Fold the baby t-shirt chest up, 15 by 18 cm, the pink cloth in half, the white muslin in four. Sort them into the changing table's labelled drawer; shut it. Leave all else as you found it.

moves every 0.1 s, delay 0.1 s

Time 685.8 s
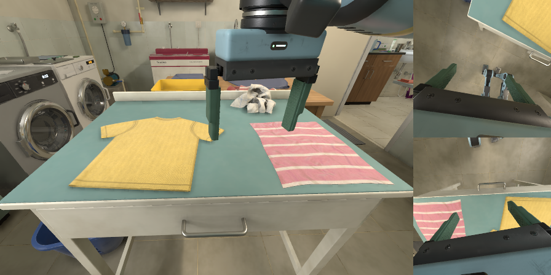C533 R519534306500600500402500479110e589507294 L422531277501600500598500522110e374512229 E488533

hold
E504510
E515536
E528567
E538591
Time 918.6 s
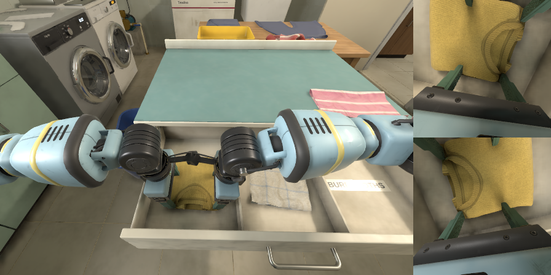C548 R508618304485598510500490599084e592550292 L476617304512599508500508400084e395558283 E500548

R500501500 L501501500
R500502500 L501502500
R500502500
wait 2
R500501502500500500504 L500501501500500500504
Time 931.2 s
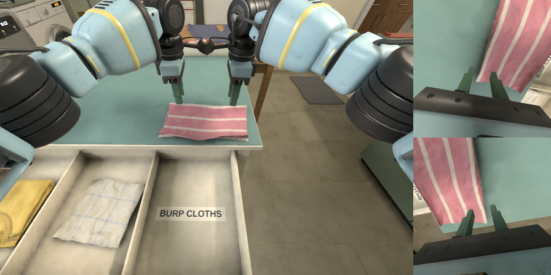C548 R521580360495600498500502600037e565532297 L478580363506600498500498400036e439535297 E500548

hold
R500503498 L500503498499500501500
R499507496499500499500 L501507496
R499510495498500499500 L502510495498500501500
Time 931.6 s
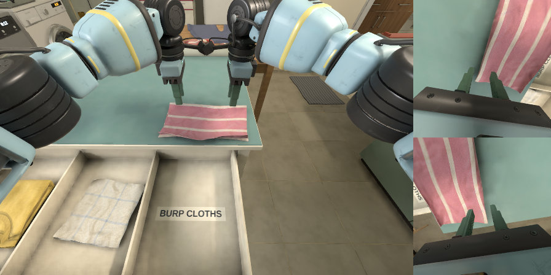C548 R521581360495600498500502600037e565533297 L478580362505600498501498400036e439535297 E500548

R498511495497500499500 L501510496498500501500
R500511497 L501510498498500501500
R500512498 L500511499
R500511499 L500511499
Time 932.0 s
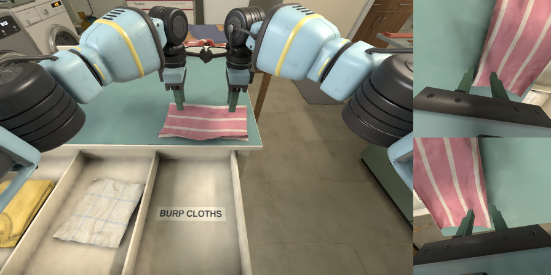C548 R521585358496600495500505600037e565535297 L479585361504600495501495400036e440538297 E500548

R500508500 L500508500
R500505500 L500504500
hold
hold
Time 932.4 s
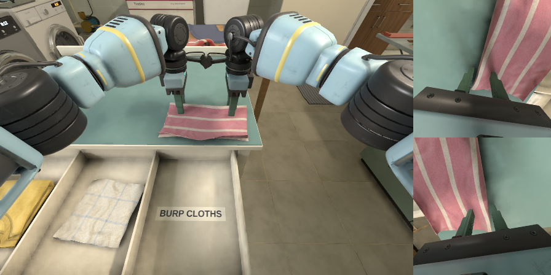C548 R521589358496600495500505600037e566537297 L479588361503600495501495400036e439540297 E500548

hold
L500501500
R500501500 L500502500
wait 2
R500501498500500500494 L500502498500500500495
R500501496500500500489 L500502496500500500490
R500501496 L500502495
R500502497499500500496 L500502497500500500495
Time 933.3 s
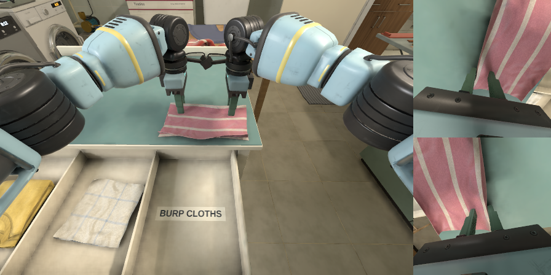C548 R521589357496600495500505600026e567537297 L479588360503600495500495400026e438540297 E500548

R500501497 L500502497
R500501497500500500495 L500502497499500500495e496498499
L500502497
R501502498500500500495 L499502497500500500495
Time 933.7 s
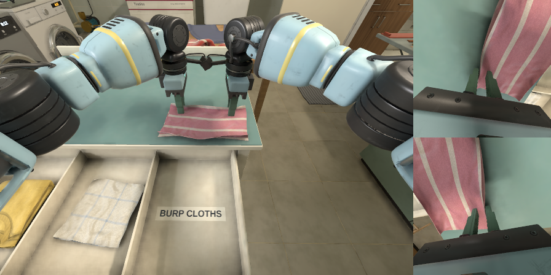C548 R521589356496600495500505600018e568537297 L479588358503600495500495400017e436540297 E500548

R500502497 L499502497
R500502497500500500493 L499502497500500500493
R500502497500500500493 L500502498500499500493
R500503497 L499504498
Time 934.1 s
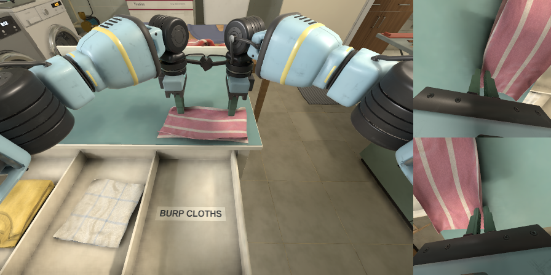C548 R521588355496600495500505600006e570537297 L479587357503600495500495400005e434540297 E500548

L498504499499500500500
hold
R501504500499500500490 L499504500
hold
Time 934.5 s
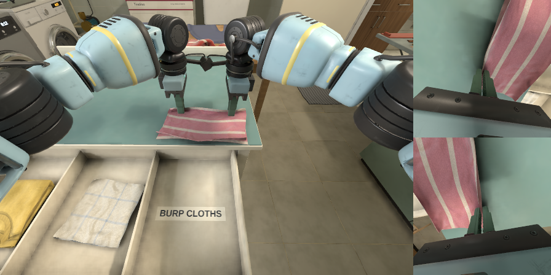C548 R520588354496600495500505600005e570537297 L479587357504600495500495400004e433540297 E500548

hold
hold
R500500500500501499500 L498499499500501500500
R500494499500502499500 L499493498500502499500
